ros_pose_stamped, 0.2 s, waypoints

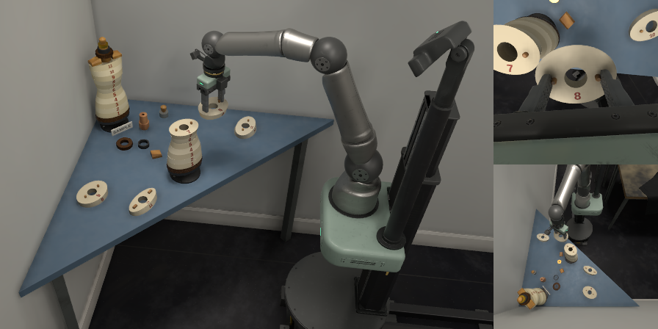R 531 -175 264, 0 0 -100, -56 -83 0, 66. Base. Camera 352 1249 1364, 3 -72 -69, -99 -9 6
pose: {position: {x: 0.5307, y: -0.1745, z: 0.2645}, orientation: {x: 0.957, y: -0.290, z: 0.001, w: 0.000}}
gripper: {position: 0.0660}
base: {forward: 0.0000, left: 0.0000, turn_left: 0.000}

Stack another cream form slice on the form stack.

pose: {position: {x: 0.5657, y: -0.1473, z: 0.2735}, orientation: {x: 0.943, y: -0.332, z: 0.001, w: 0.000}}
gripper: {position: 0.0603}
base: {forward: -0.0002, left: 0.0000, turn_left: 0.000}
